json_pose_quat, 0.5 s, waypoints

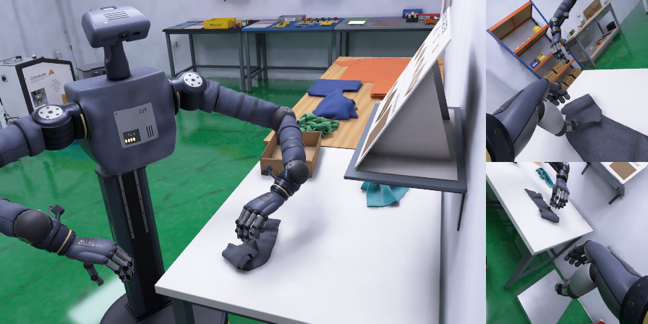R 452 -259 907, 9 15 -98, 49 85 17, 52, tips 15 13 125, 21 80 125, 4 80 125, -13 81 122, -27 83 109. L 495 120 867, 1 -40 -92, 0 92 -40, 46, tips 15 -16 124, 21 -77 125, 4 -77 125, -12 -77 122, -27 -80 109. Base. Camera 1333 -475 1575, -74 52 -42, 60 79 -8
{"right": {"position": [0.452, -0.259, 0.907], "rotation": [0.023, 0.257, 0.963, 0.084], "gripper": 0.052, "thumb": [0.015, 0.013, 0.125], "index": [0.021, 0.080, 0.125], "middle": [0.004, 0.080, 0.125], "ring": [-0.013, 0.081, 0.122], "little": [-0.027, 0.083, 0.109]}, "left": {"position": [0.495, 0.120, 0.867], "rotation": [0.004, -0.002, 0.979, -0.204], "gripper": 0.046, "thumb": [0.015, -0.016, 0.124], "index": [0.021, -0.077, 0.125], "middle": [0.004, -0.077, 0.125], "ring": [-0.012, -0.077, 0.122], "little": [-0.027, -0.080, 0.109]}, "base": [0.000, 0.000, 0.000]}

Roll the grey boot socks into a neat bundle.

{"right": {"index": [0.021, 0.080, 0.126]}, "left": {"position": [0.496, 0.073, 0.871], "rotation": [0.001, -0.003, 0.996, 0.092], "index": [0.021, -0.078, 0.125], "ring": [-0.012, -0.078, 0.122], "little": [-0.028, -0.080, 0.109]}}
